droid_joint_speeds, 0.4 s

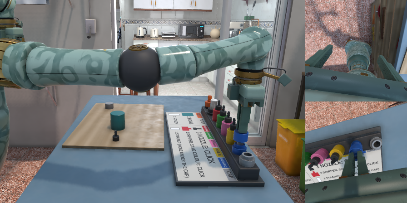R joints 79 92 -58 50 -137 121 -13, 301 -767 121, 1 1 -100, -95 -32 -1, 8. L joints 128 35 -95 108 153 -115 111, 440 130 231, 0 0 -100, 0 -100 0, 110. Torso joints 266. Base. Camera -382 -745 384, 91 30 -30, 32 -95 1

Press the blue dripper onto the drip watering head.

[-0.11, 0.03, -0.16, 0.03, 0.34, -0.28, 0.17, 1.00, 0.00, 0.00, 0.00, 0.00, 0.00, 0.00, 0.00, 0.00, 0.000, 0.000, 0.000, 0.000]
